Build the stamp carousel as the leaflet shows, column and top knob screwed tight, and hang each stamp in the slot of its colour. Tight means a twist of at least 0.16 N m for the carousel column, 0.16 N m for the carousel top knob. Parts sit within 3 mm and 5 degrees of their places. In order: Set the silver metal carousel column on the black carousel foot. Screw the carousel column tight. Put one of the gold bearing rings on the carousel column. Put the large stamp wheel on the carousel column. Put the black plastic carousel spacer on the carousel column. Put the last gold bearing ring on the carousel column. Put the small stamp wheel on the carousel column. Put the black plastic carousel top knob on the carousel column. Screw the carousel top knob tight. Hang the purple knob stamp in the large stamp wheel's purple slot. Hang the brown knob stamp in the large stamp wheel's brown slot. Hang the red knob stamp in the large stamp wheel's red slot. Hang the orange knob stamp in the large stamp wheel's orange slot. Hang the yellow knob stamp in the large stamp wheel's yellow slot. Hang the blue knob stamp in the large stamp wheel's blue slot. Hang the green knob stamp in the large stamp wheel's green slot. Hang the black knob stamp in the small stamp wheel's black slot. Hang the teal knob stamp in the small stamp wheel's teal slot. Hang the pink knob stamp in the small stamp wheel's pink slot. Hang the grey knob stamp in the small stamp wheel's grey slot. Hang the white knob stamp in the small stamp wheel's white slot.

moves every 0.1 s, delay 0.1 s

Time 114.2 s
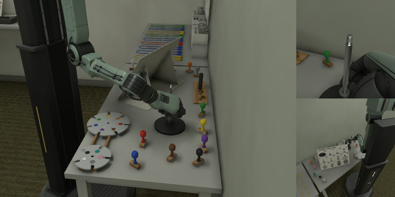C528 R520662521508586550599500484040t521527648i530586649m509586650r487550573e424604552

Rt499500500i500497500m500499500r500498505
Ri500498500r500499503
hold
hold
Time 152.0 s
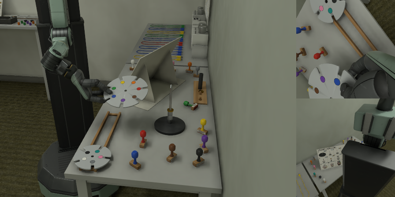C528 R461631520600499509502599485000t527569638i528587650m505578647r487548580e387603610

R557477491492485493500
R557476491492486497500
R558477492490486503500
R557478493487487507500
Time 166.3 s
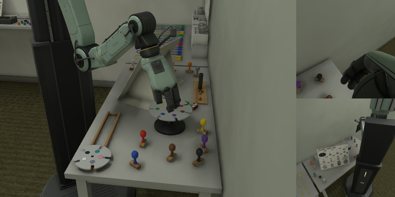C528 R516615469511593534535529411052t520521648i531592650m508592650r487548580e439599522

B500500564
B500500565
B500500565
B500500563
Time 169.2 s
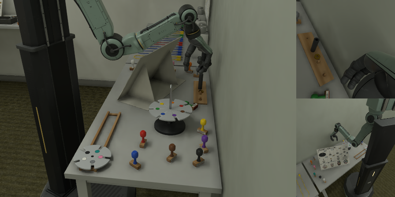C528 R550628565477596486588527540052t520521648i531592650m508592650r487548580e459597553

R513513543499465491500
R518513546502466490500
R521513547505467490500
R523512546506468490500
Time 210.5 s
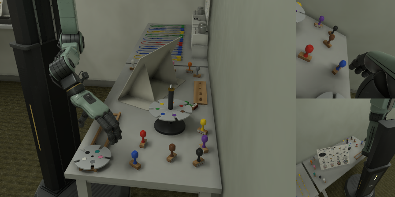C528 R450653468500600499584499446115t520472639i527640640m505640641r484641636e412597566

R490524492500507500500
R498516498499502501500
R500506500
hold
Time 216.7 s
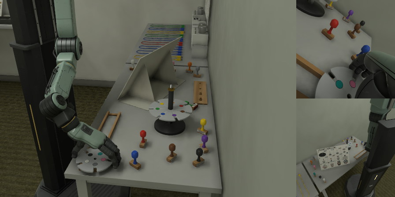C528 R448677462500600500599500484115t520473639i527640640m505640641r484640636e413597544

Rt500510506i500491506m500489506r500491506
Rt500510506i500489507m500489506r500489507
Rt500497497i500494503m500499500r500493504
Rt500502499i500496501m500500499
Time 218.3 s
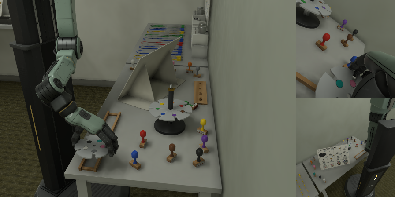C528 R448662462501600500599499484115t521481643i527633644m505632646r484628644e413597547

hold
hold
R503491503500498500500
R509483508499496498500
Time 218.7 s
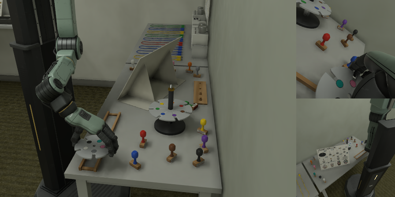C528 R448661462501600500599499485115t520481643i527633644m505632646r484628644e413597547

R519479516499493496500
R528478525499490494500
R534476530499488492500
R538475533499486491500t496508502i500492503r502496501
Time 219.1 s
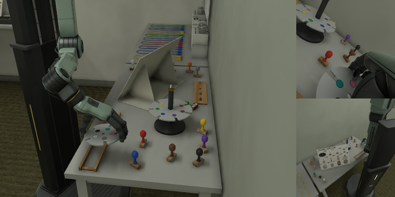C528 R458652470508600499600492497115t520481643i527633644m505632646r484628644e413597551

R540475535500485490500
R541475534500485489500
R541475534501485489500
R541475534502485490500
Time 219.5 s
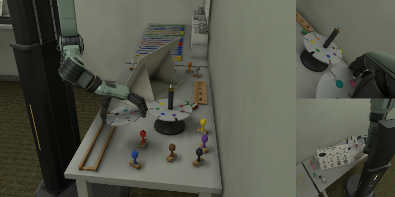C528 R476641486521598501596479519115t519481644i527633645m505632646r484629644e413597557

R541475534502485492500
R542475533502486494500
R542477533501486498500
R542478534499485503500
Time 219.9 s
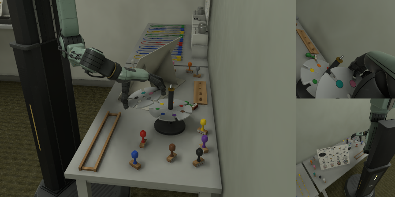C528 R495630501529595508587470539115t519481644i527633645m505632646r484629644e414597555

R541481533498486508500
R539484530496488511500
R536487528495489512500
R532491526494490512500
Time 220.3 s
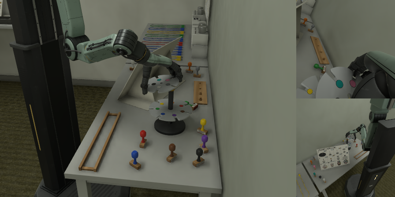C528 R511623515513599507581485557115t519481644i527633644m505632646r484629644e422597548

R526497521495492510500
R516505512497495505500
R506510505499498501500
Rt497507501r501495502
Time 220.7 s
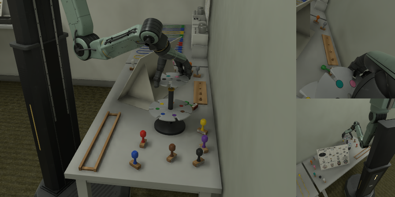C528 R520624523500600501575500566115t519481644i527633644m505632646r484629644e433594544

hold
hold
R501500500500500500500
R501501500
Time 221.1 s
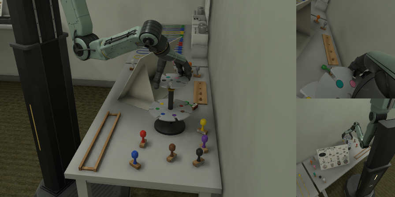C528 R520625523500600501575499566115t519481643i527633645m505632646r484629645e433595544

R500503500501500500500
R499505500i499493502r501494501
R499506500
R500506500
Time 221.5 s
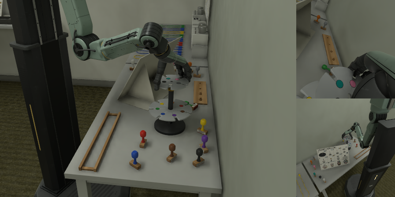C528 R520626523500600502575499566115t519481643i527633645m505632646r484628645e433595544

R500505500
R500503501
R500502501
R500502500
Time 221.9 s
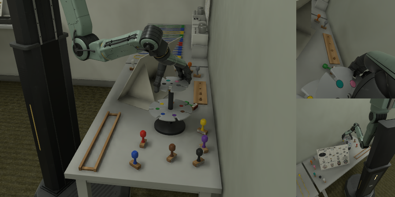C528 R520629523500600502575499566115t519481643i527633644m505632646r484628645e432595544

R500504500
R500504500
hold
hold
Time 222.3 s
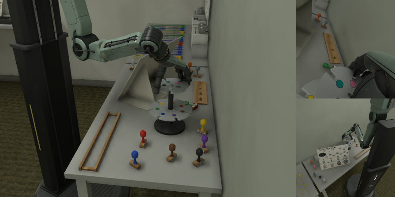C528 R520630523500600502575499566115t519481643i527633644m505632646r484628645e432595545

R500501500
R500504500
R500504500
R500503500
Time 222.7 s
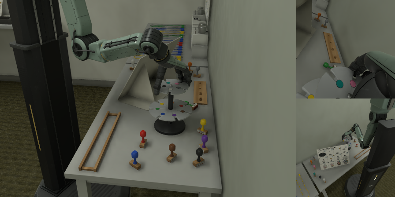C528 R520631523500600502575499566115t519481643i527633644m505632646r484628645e432595545

R500504500
R500505500
hold
hold
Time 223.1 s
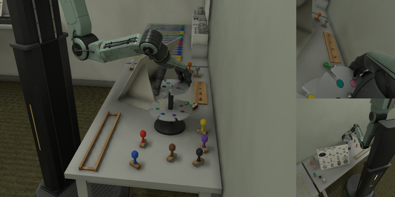C528 R520632523500600502575499566115t519481643i527633644m505632646r484628645e431595545

R501503500
R501502501
R500501501
hold
R500502500
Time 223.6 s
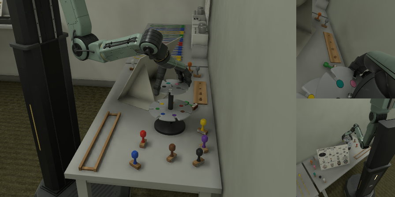C528 R520632523500600502575499566115t519481643i527633644m505631647r484628645e431595545

R499502500
hold
R500502499
hold
hold
R501502500
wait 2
R501502501
R500502501
R500503500
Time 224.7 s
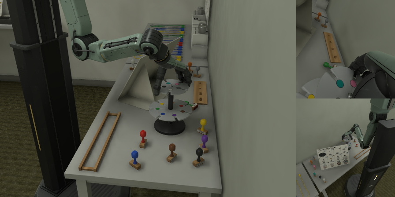C528 R520632523500600502575499566115t519481643i527633644m506631647r484628645e431595545

hold
R500504500
Rt498507501i500495502r501494502
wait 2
R501502501r501493502
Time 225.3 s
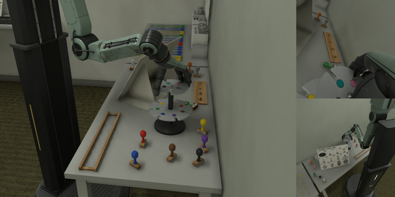C528 R520632523500600502575499566115t519481643i527633644m506631647r484628645e431595545

R501501501
hold
R500501501
R499501501
R499502500
R499501499
R499501499
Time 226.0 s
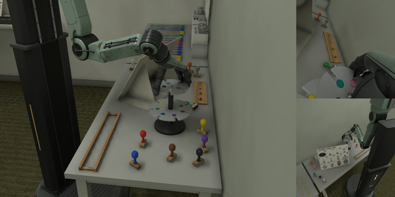C528 R520632523500600502575499566115t520481643i527633644m505631647r484628645e431595545

R501501499
hold
R502499500
Rt495507501r502494501
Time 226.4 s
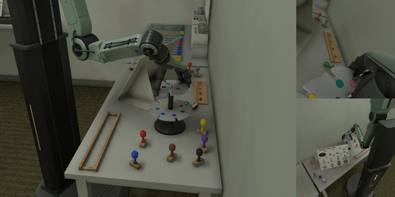C528 R520633523500600502575499566115t521481643i527633644m506631647r484627645e431595545

R502499501
hold
R501500501
R500500500
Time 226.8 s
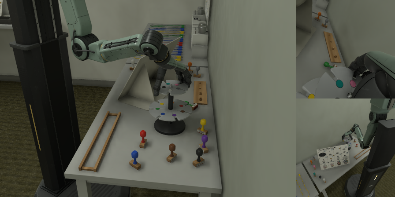C528 R520633523500600502575499566115t520480643i527633644m506631647r484627645e431595545

R500501500
hold
hold
hold
R501501500t497504501i500498501m500497501r501497501
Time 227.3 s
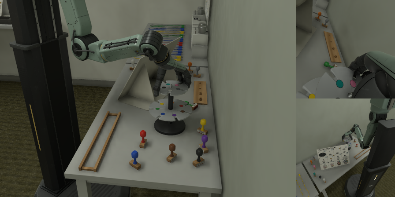C528 R520633523500600502575499566115t520480643i527633644m506631647r484627645e431595545

Rt500499500i500499500m500499500r500499500
Ri500501500m500501500r500501500
Rt500500499i500501499m500501499r500501499
R500499500t498500499i500501499m500501499r500502499
Rt499499499i500501499m500502499
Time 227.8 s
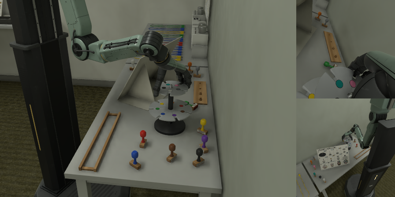C528 R520634523500600502575499566115t521478642i527634644m506632647r484628645e431595545

Rt504495497i500505496m500505496r500505497
Rt505492496i500506496m499508494r500508494
Rt500494496m499508494r500508494
Rt496498498m500505497r500509494
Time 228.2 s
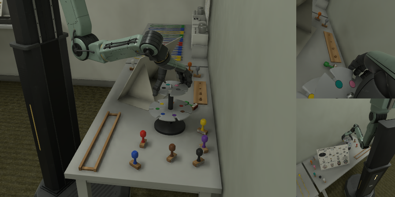C528 R520633523500600502575499566115t524473639i527638640m506637642r484633641e431595545

Ri500501499
Rt499500500
hold
hold
R500498500
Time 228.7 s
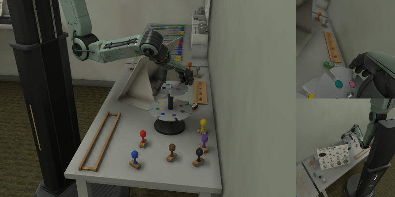C528 R520633523500600502575499566115t520471638i528641639m506642639r484642635e431595545

R500494500
R500488501
R499480504
R498480517500501501500
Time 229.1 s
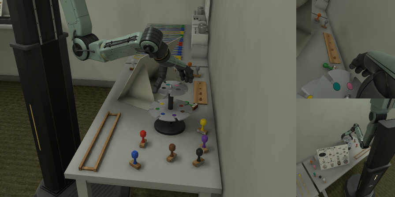C528 R520629523500600502575499566115t520471638i527641639m506642639r484642635e432595545

R497489536500502501500
R495500550501503500500
R495506556501503500500
R495509557500502500500
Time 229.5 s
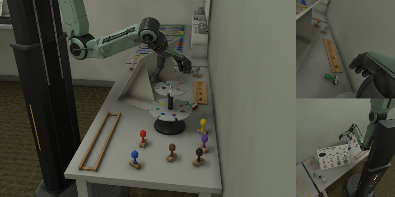C528 R518626540499600502578499563115t520471638i527641639m506642639r484642635e427596550

R495510556501502500500
R495510550502503500500
R496508541
R497505528501501499500
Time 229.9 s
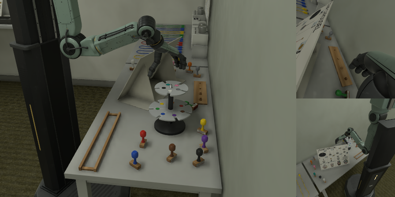C528 R516630563498600502580500560115t520471638i527641639m506642639r484642635e416597557

R499502512
hold
hold
hold
